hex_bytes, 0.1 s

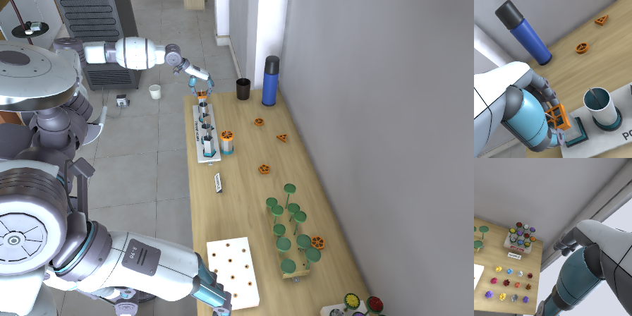R -93 485 177, 0 100 0, 99 0 -12, 119, tips 21 -14 152, 30 130 154, 6 130 155. L -181 965 1400, 1 100 2, -98 2 -21, 41, tips 21 -26 153, 34 -86 155, 9 -87 154. Base. Camera 1931, 0 72 69, 100 0 0

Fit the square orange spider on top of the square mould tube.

8008008008008008000008008008008008008008008008008017F9801800800800A837FB81C7FB7FF7ED8008047EE800800800800
